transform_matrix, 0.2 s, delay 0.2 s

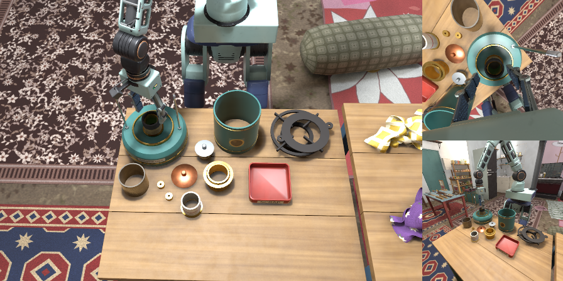R 366 -227 173, 0 1 -100, -48 -88 0, 76. Base. Camera 1042 11 1134, -51 -4 -86, -4 100 -3
matrix: 0.876 -0.483 -0.003 0.366 -0.483 -0.876 0.006 -0.227 -0.005 -0.004 -1.000 0.173; gripper: 0.076
base: 0.000 0.000 0.000

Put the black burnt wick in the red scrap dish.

matrix: 0.875 -0.483 -0.005 0.363 -0.483 -0.875 0.000 -0.232 -0.005 0.002 -1.000 0.168
